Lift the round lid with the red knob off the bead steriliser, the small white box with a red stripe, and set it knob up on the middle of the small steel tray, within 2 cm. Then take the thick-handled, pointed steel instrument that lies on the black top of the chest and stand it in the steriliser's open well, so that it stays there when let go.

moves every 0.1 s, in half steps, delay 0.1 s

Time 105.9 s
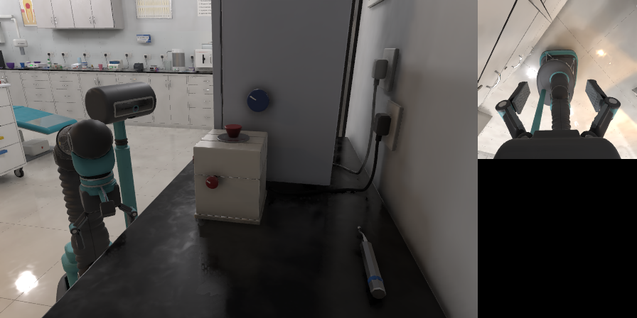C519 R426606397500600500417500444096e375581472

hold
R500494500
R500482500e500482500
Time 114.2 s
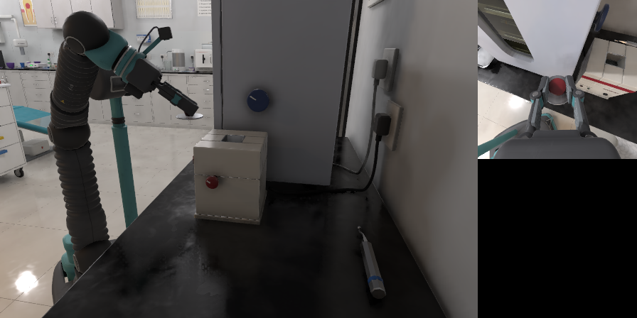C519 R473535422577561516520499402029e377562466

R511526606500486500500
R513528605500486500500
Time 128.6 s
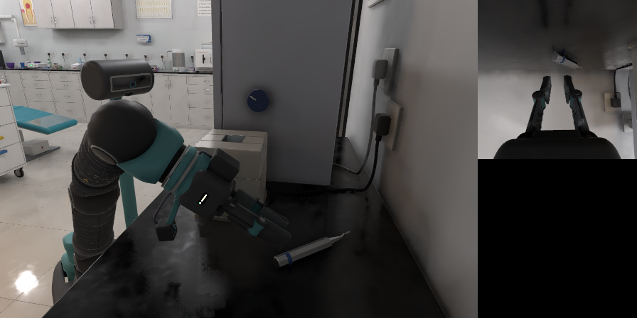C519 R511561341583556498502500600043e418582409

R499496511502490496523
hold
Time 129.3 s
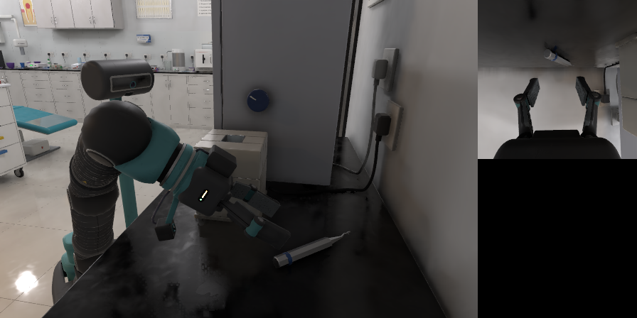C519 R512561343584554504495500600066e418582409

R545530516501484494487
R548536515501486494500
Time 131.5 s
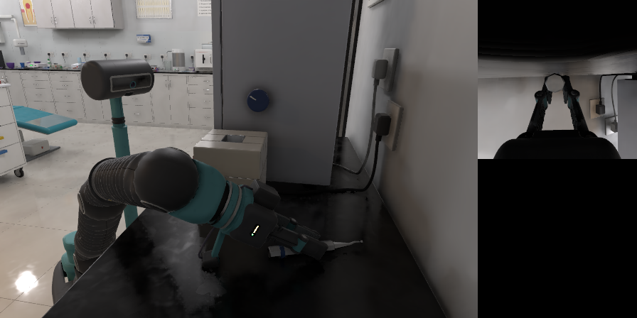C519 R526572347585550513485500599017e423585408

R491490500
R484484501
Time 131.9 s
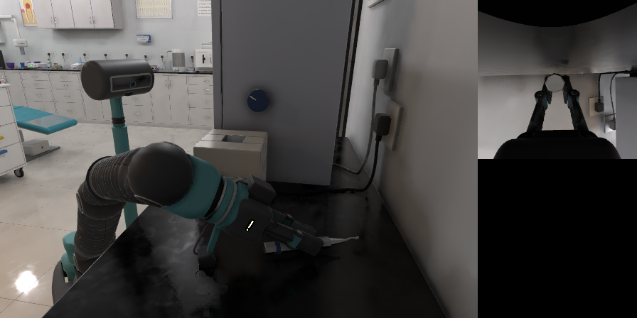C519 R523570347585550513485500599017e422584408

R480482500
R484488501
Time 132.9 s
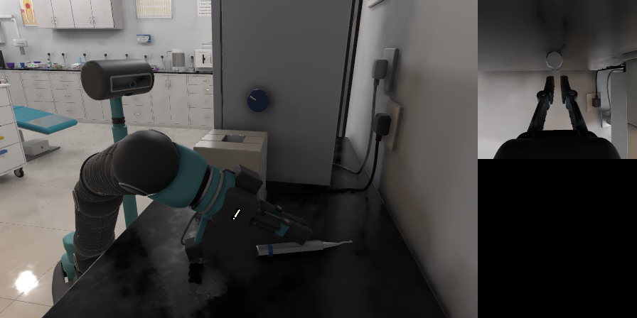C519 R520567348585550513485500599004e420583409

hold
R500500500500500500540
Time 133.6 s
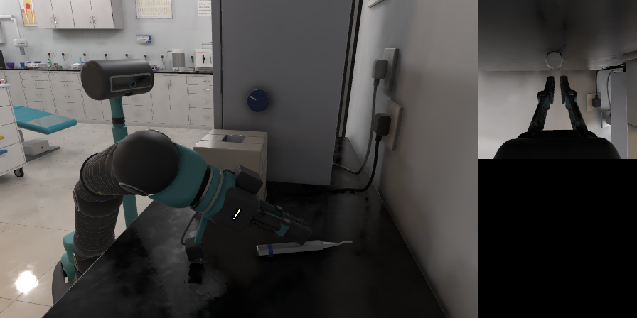C519 R520567347585550513485500599019e420583408

hold
hold
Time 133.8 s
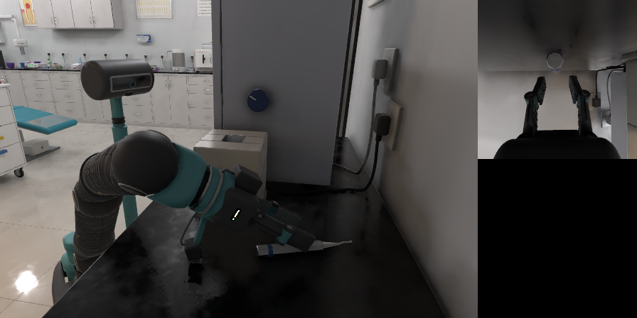C519 R520567347585550513485500599042e420583408

R502500501
R504502502499500502500
R504506500498502504500
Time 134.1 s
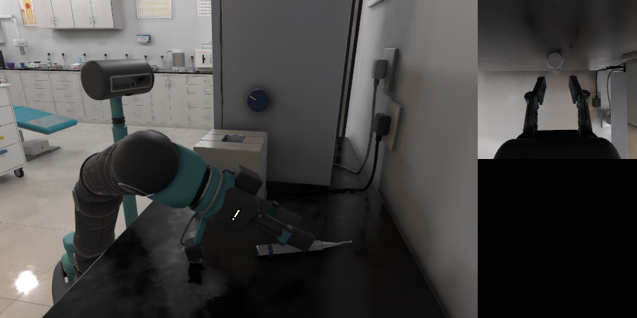C519 R520567347585550513485500599042e420583408

R504514500498502504497
R504518502500502504496
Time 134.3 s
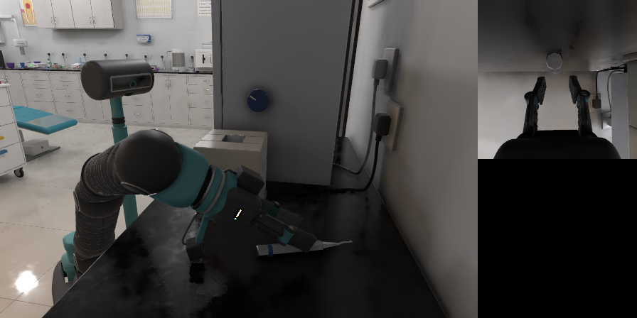C519 R521568347585551513485500599042e421584408

R502520501
R502518501
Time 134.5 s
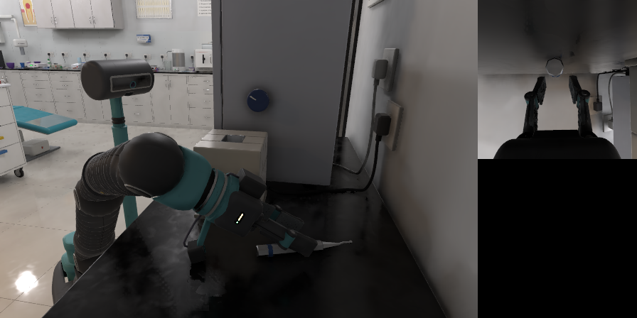C519 R521570348584553512486500599042e421583409

R500512500
R500506500
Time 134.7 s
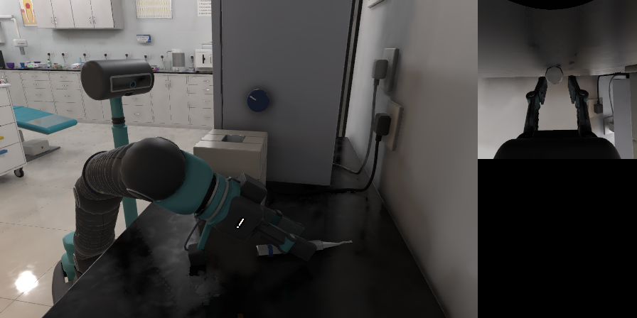C519 R521572348584553512486500599038e420582411

hold
hold
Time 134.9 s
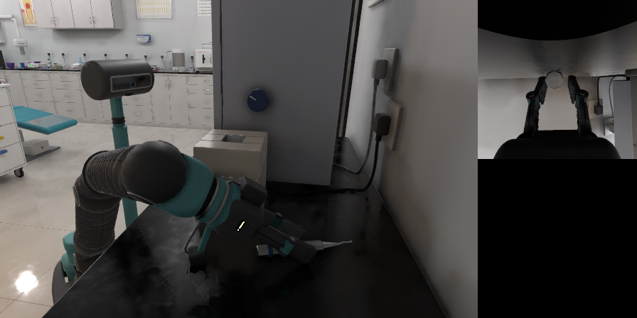C519 R521572348584553512486500599038e420582411

R500498500500500500462
hold
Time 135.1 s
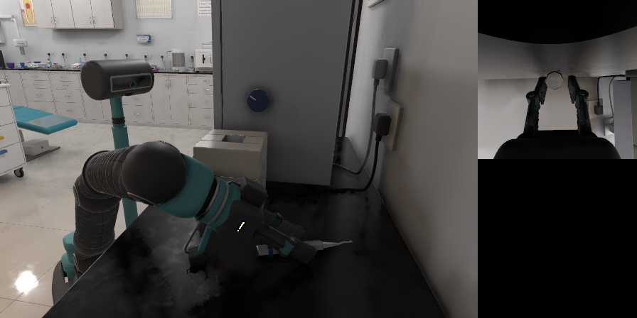C519 R521572348584553512486500599038e420582411

R500500500
hold
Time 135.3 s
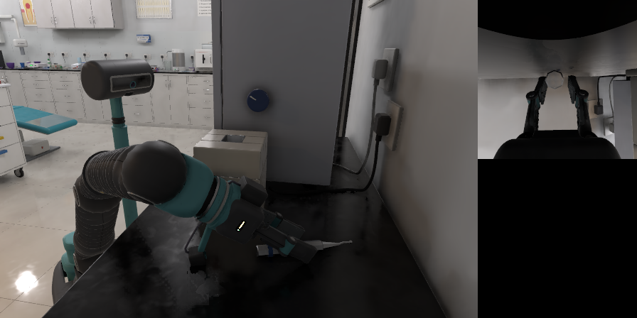C519 R521572348584553512486500599038e420582411

hold
hold
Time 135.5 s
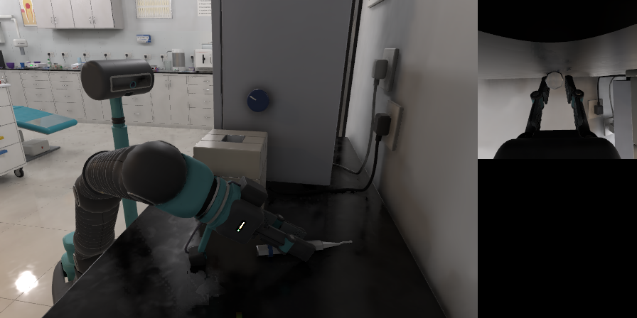C519 R521572348584553512486500599018e420582411

hold
hold
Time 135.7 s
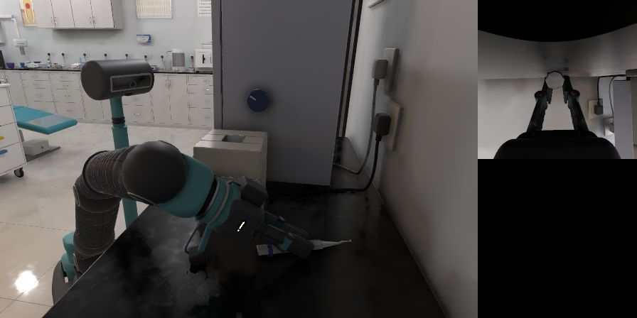C519 R521572348584553512486500599017e420582411

hold
R497498501
R496496500
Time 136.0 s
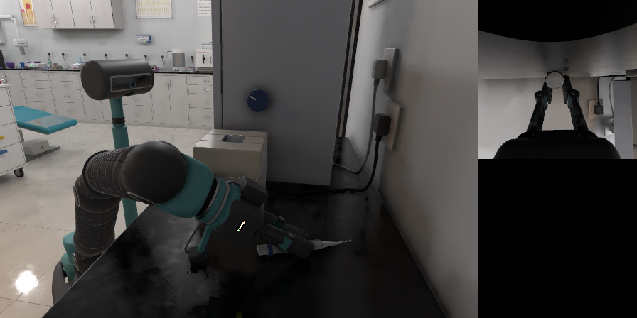C519 R521572348584553512486500599017e420582411

R488488501
R484482501
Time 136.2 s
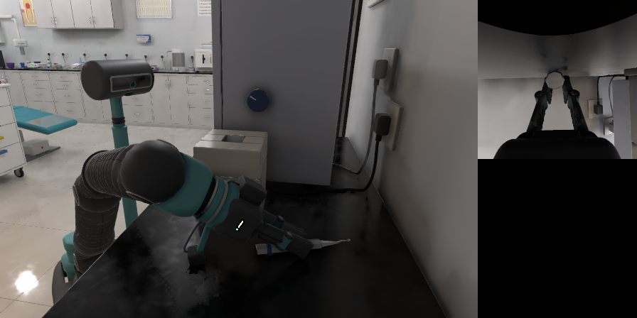C519 R521572348584553512486500599017e419582411

R479478502
R478480501
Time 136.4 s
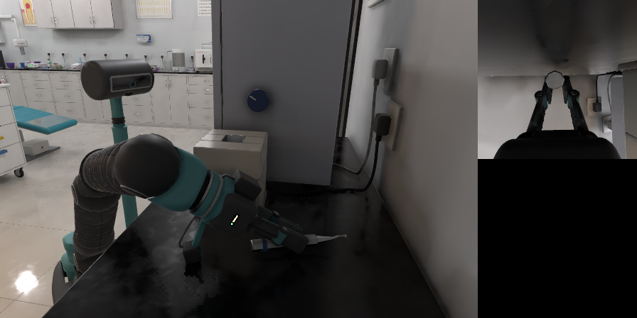C519 R519570348584553512486500599017e419581411

R481484502
R488490501
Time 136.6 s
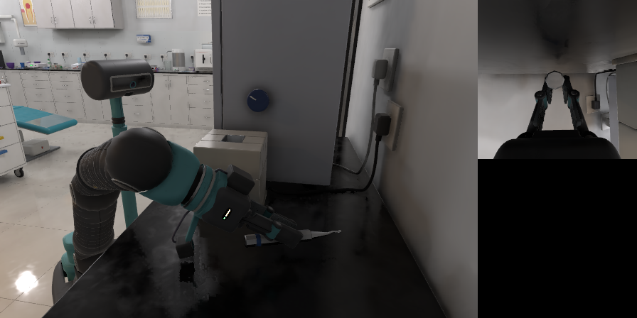C519 R516568348584553512486500599017e418581411

R496496500
hold
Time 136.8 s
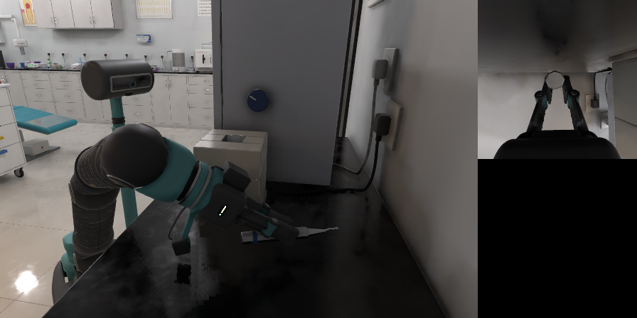C519 R515567348584553512486500599017e417580411

hold
R496496498494498499500
R492490498486494498500
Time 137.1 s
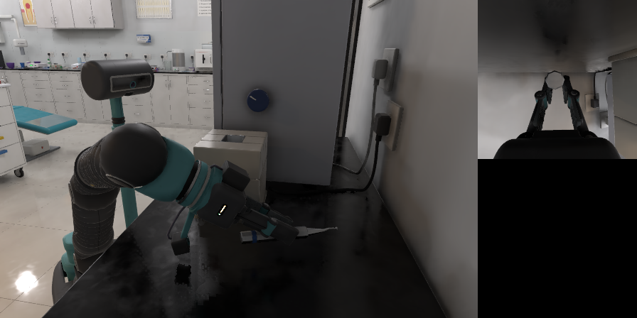C519 R515567348584553512486500599017e417580411

R484480497474488495500
R478474494461484493500
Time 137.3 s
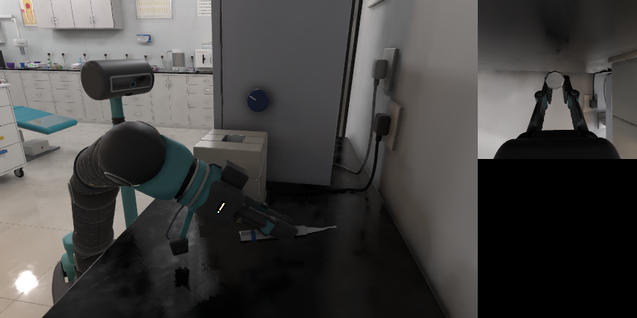C519 R515566348584553511484505599017e417580411

R476466495452480495500
R474460499444478496500
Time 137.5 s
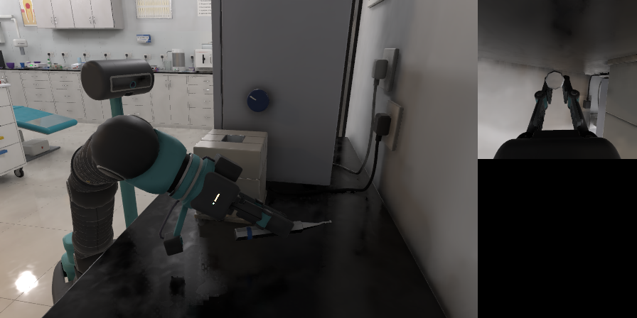C519 R512562347585552508477523595017e415579412

R477460503442478497500
R479456508441480499500
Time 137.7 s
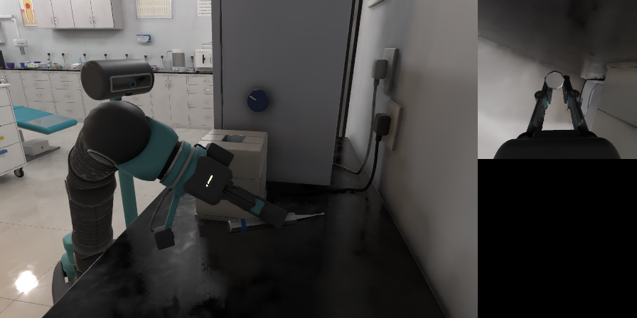C519 R509558347585553504470542585017e414578414

R484456515440480501500
R486452520439482503500
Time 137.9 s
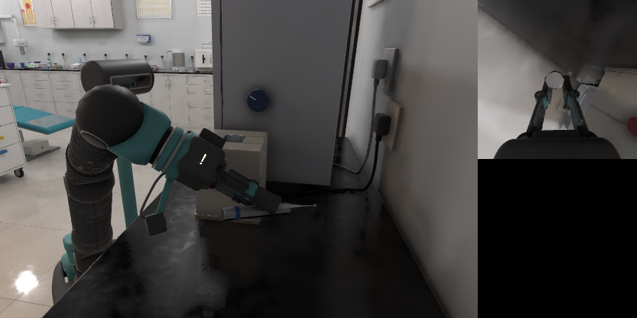C519 R508555348585553500465556575017e413577415

R487452523440482506500
R488448525440482506500
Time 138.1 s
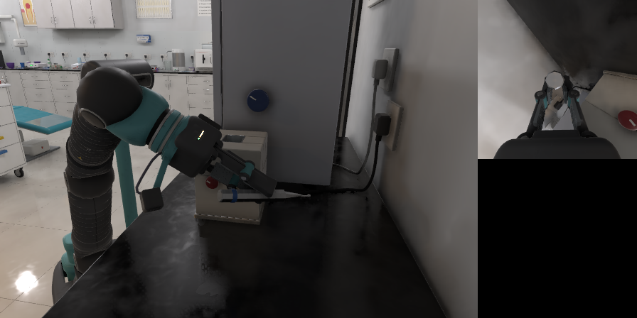C519 R506550350584553494460570558017e412575418

R488448530440482506500
R489444534440482506500
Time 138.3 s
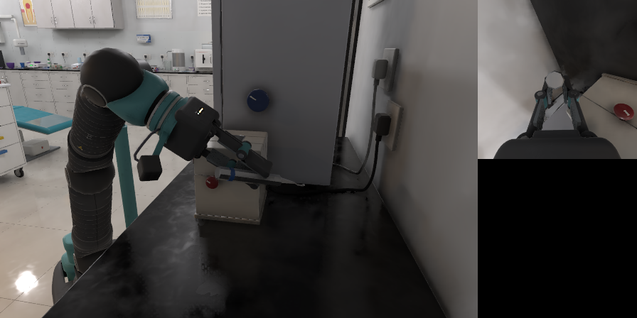C519 R505545352584554488454580539017e412574420

R487444538442480506500
R487446542443476505500
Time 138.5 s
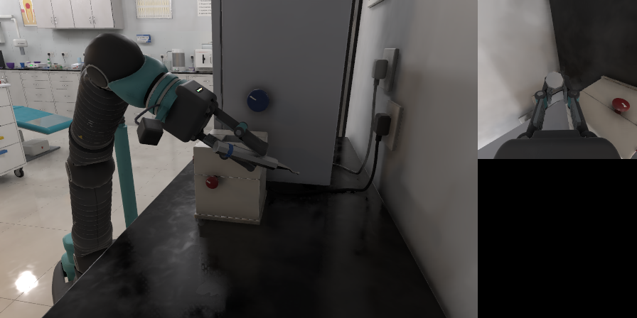C519 R503537357583552481450586511017e410571426

R483446547443474505500
R483450552444472507500
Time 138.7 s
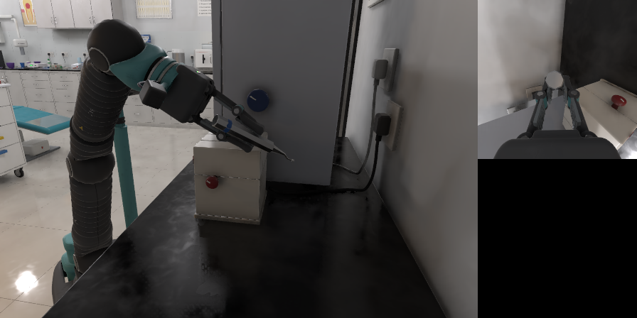C519 R502531362584549478448585488017e408569430

R479456554447472511500
R476460557448472513500
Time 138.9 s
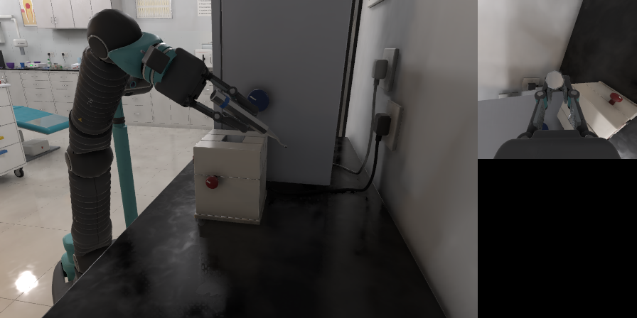C519 R501528366585547477448580471017e407568431

R471466559446472517500
R468476556447474520500
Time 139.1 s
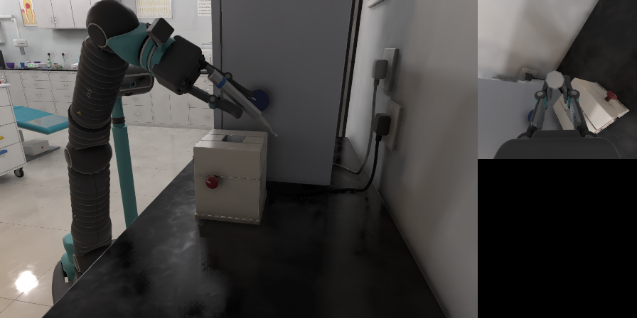C519 R498523372585547476448570451017e405567435

R464484550448474522500
R464492545449476525500
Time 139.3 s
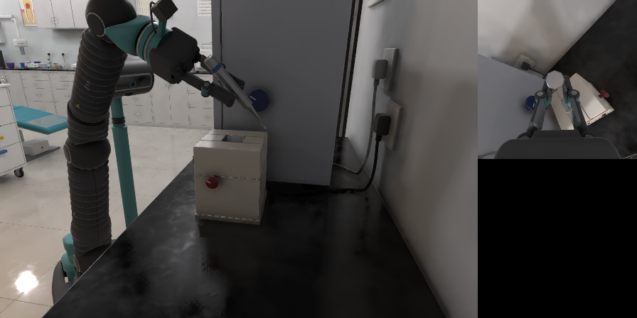C519 R495520378584548475449555433017e403566439

R464498534455478526500
R470502528462480525500
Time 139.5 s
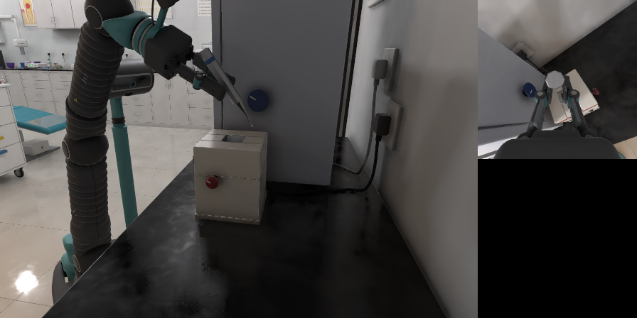C519 R490519384581551472452531418017e399564444

R479502517473486516500
R486500511485492509500
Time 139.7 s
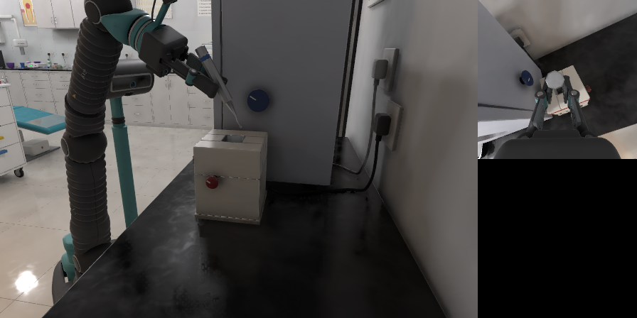C519 R488520386579554472455520413017e399564444

R493500506494498504500
hold
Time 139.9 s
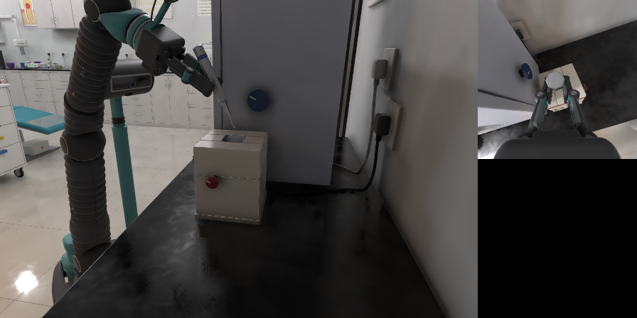C519 R486519388578555471458512410017e397563446

hold
R501500498500500500500
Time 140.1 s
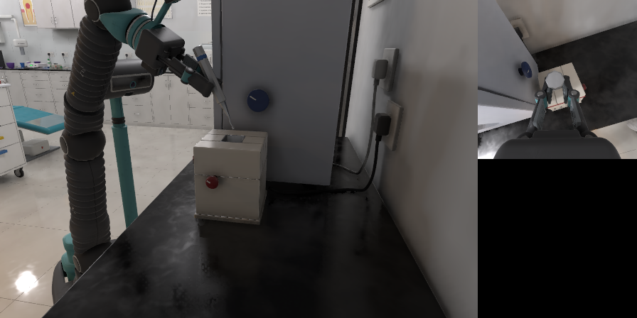C519 R486520388578555470458511410017e397563446

hold
R500504500
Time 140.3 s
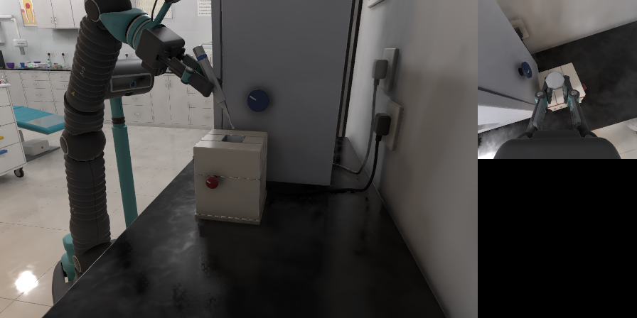C519 R486520388578555470458511410017e397563446

R500510500
R500516500499500502500
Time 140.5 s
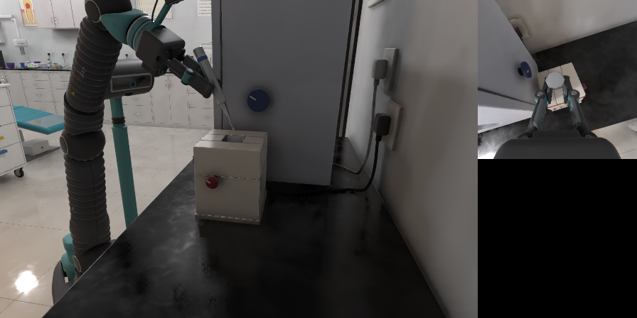C519 R486520388578555470458511410017e397563447

R503526499499500506500
R508534497501500512500
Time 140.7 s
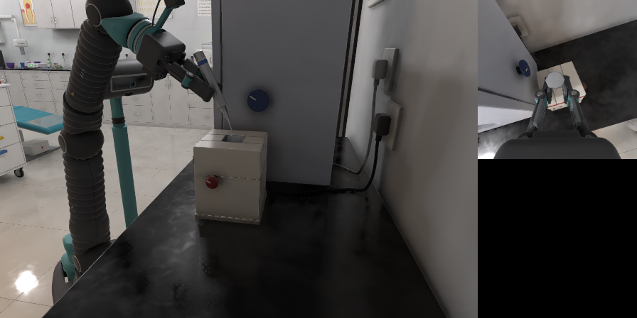C519 R486522388577556470458510410017e395563448

R512538497503500517500
R515538496506500520500
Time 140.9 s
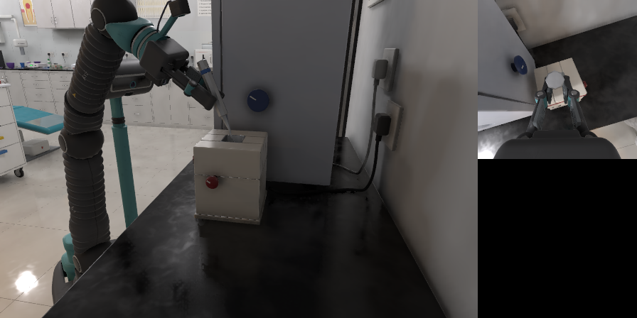C519 R487526387575560470457509410017e395563449

R516536499505500522500
R514528498503500517500
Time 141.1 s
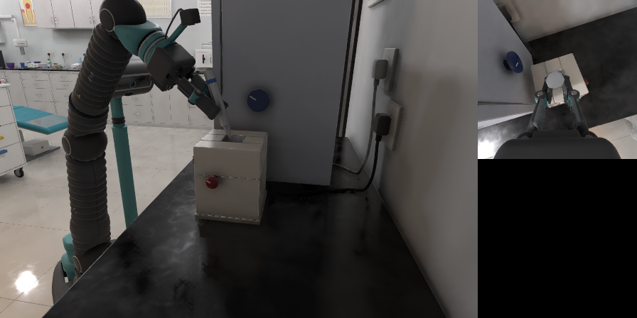C519 R489531387568567472456507410017e401564445

R510520498503500512500
R505512498502500510500
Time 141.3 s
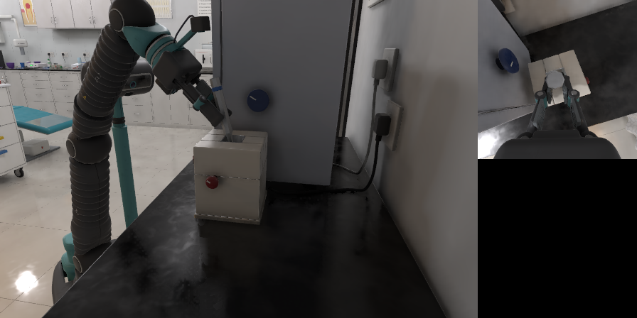C519 R490533387565571473456506410017e403565443

R503508499
hold
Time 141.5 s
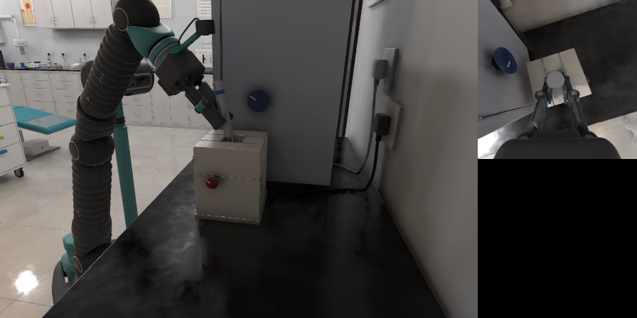C519 R491534387564572473456505410017e405565442

R500500500
hold
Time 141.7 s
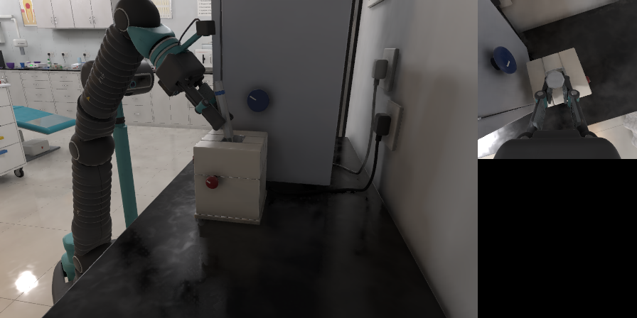C519 R491534387564572473456505410017e405565442

hold
hold
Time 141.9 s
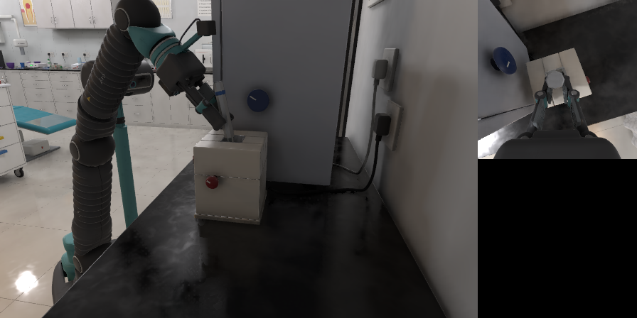C519 R491534387564572473456505410017e405566442

hold
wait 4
R500502500500500500527
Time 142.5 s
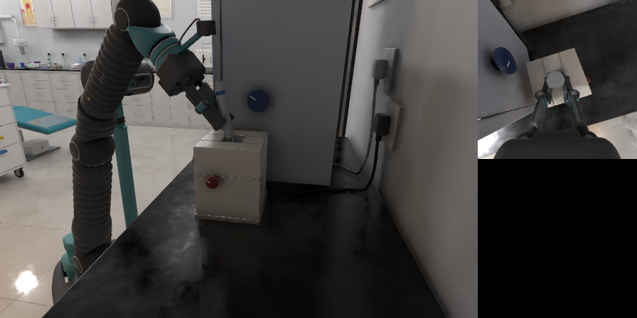C519 R491534387564572473456505410017e405566442

hold
hold
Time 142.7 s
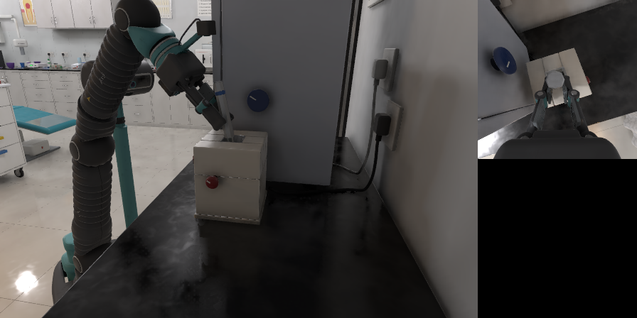C519 R491534387564572473456505410017e405565442

hold
R500500500
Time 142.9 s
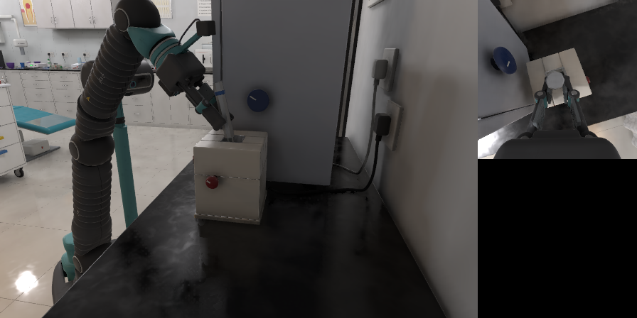C519 R491534387564572473456505410020e405565442

hold
hold
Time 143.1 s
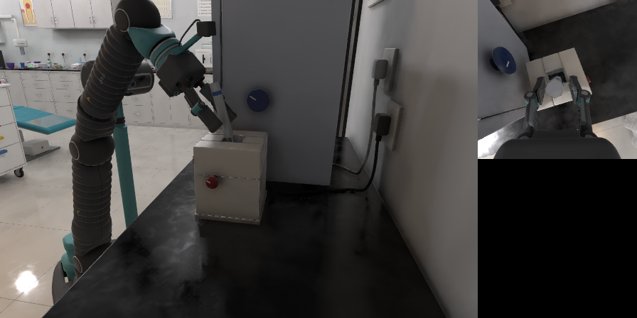C519 R491535387564572473456505410044e405565442

R495496502
R486492507500500500504
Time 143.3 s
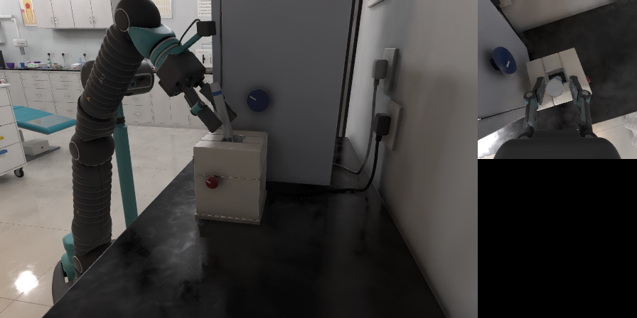C519 R491534387564572473456505410044e405565442

R470484513
R454480519500500500510
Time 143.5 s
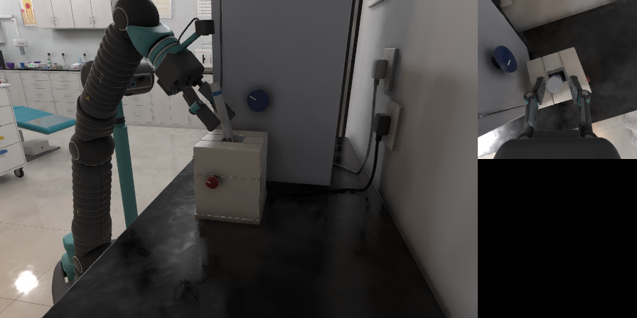C519 R490534387564572473456505410044e404565443

R436480525
R422480530500500500504
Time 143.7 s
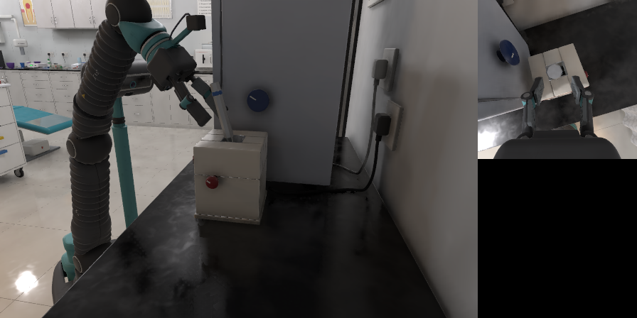C519 R484531390564572473456505410054e398564446

R419484533
R429490529
